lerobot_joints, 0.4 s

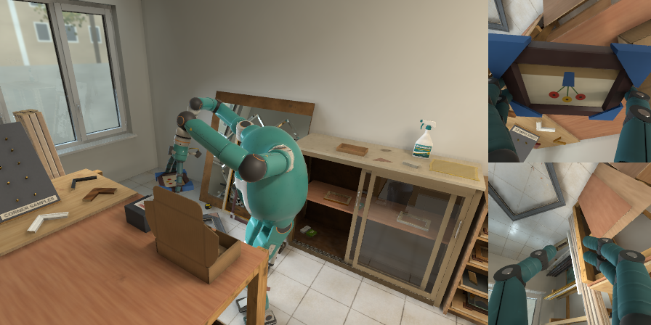R joints 90 95 -52 129 99 -93 -19, 384 -309 126, 35 -7 -93, 24 97 2, 35, tips 0 -27 146, 12 26 147, -12 26 147. L joints 96 72 -53 101 94 -104 -34, 485 262 162, 27 3 -96, -9 100 1, 126, tips 0 80 142, 12 -85 139, -12 -83 141. Torso joints 484. Base. Camera 545 1263 637, -30 -88 -38, -95 32 2
{"right_j1.pos": 90.0, "right_j2.pos": 95.4, "right_j3.pos": -52.0, "right_j4.pos": 128.9, "right_j5.pos": 98.6, "right_j6.pos": -92.5, "right_j7.pos": -18.5, "right_grip.pos": 28, "right_thumb_x.pos": 0.0, "right_thumb_y.pos": -26.7, "right_thumb_z.pos": 145.6, "right_index_x.pos": 11.5, "right_index_y.pos": 25.6, "right_index_z.pos": 146.9, "right_middle_x.pos": -11.5, "right_middle_y.pos": 26.1, "right_middle_z.pos": 146.5, "left_j1.pos": 95.7, "left_j2.pos": 72.2, "left_j3.pos": -52.8, "left_j4.pos": 100.6, "left_j5.pos": 93.9, "left_j6.pos": -103.8, "left_j7.pos": -33.7, "left_grip.pos": 100, "left_thumb_x.pos": 0.0, "left_thumb_y.pos": 79.9, "left_thumb_z.pos": 142.4, "left_index_x.pos": 11.5, "left_index_y.pos": -84.6, "left_index_z.pos": 139.2, "left_middle_x.pos": -11.5, "left_middle_y.pos": -83.3, "left_middle_z.pos": 141.1, "t1.pos": 483.9, "forward.pos": 0.0, "left.pos": 0.0, "turn_left.pos": 0.0}

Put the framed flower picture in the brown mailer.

{"right_j1.pos": 90.1, "right_j2.pos": 95.3, "right_j3.pos": -52.0, "right_j4.pos": 129.0, "right_j5.pos": 98.6, "right_j6.pos": -92.6, "right_j7.pos": -18.3, "right_grip.pos": 28, "right_thumb_x.pos": 0.0, "right_thumb_y.pos": -26.8, "right_thumb_z.pos": 145.6, "right_index_x.pos": 11.5, "right_index_y.pos": 25.6, "right_index_z.pos": 146.9, "right_middle_x.pos": -11.5, "right_middle_y.pos": 26.2, "right_middle_z.pos": 146.5, "left_j1.pos": 95.7, "left_j2.pos": 72.4, "left_j3.pos": -52.7, "left_j4.pos": 100.6, "left_j5.pos": 94.0, "left_j6.pos": -103.8, "left_j7.pos": -33.8, "left_grip.pos": 100, "left_thumb_x.pos": 0.0, "left_thumb_y.pos": 58.5, "left_thumb_z.pos": 149.1, "left_index_x.pos": 11.5, "left_index_y.pos": -77.6, "left_index_z.pos": 142.3, "left_middle_x.pos": -11.5, "left_middle_y.pos": -56.3, "left_middle_z.pos": 150.1, "t1.pos": 484.0, "forward.pos": -6.4, "left.pos": 38.1, "turn_left.pos": 10.9}
